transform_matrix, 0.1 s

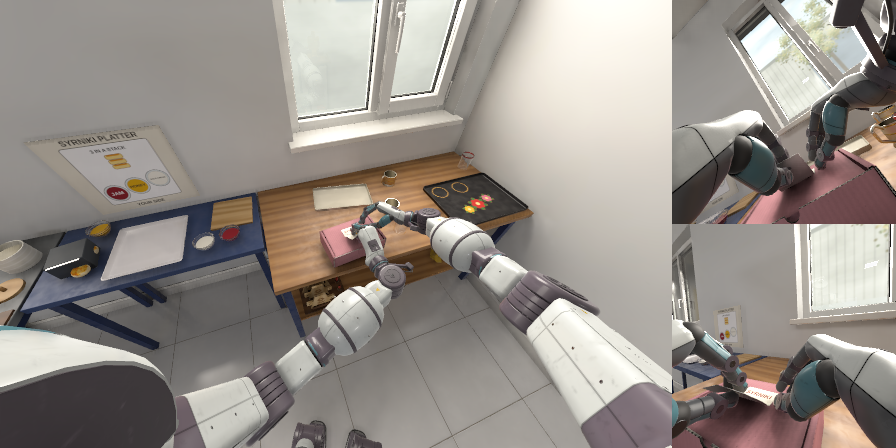R 769 11 92, -19 72 -67, 67 59 45, 4, tips 24 47 153, 30 70 155, 6 71 154. L 687 30 115, 64 44 -63, -51 -37 -77, 0, tips 22 -48 153, 30 -66 154, 6 -66 154. Base. Head 11 48. Camera 122 14 803, 65 12 -75, 18 -98 0
right matrix: -0.719 0.668 -0.191 0.769 0.358 0.593 0.721 0.011 0.595 0.450 -0.666 0.092; gripper: 0.004; thumb: 0.024 0.047 0.153; index: 0.030 0.070 0.155; middle: 0.006 0.071 0.154
left matrix: 0.575 -0.515 0.636 0.687 -0.818 -0.367 0.443 0.030 0.005 -0.775 -0.632 0.115; gripper: 0.000; thumb: 0.022 -0.048 0.153; index: 0.030 -0.066 0.154; middle: 0.006 -0.066 0.154
base: 0.000 0.000 0.000
head: 0.184 0.844

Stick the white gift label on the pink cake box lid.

right matrix: -0.718 0.669 -0.193 0.769 0.362 0.595 0.718 0.011 0.595 0.446 -0.669 0.087; gripper: 0.006; thumb: 0.018 0.043 0.153; index: 0.030 0.071 0.155
left matrix: 0.572 -0.498 0.652 0.692 -0.820 -0.354 0.449 0.036 0.007 -0.792 -0.610 0.124; thumb: 0.023 -0.060 0.149; index: 0.030 -0.058 0.152; middle: 0.006 -0.063 0.153
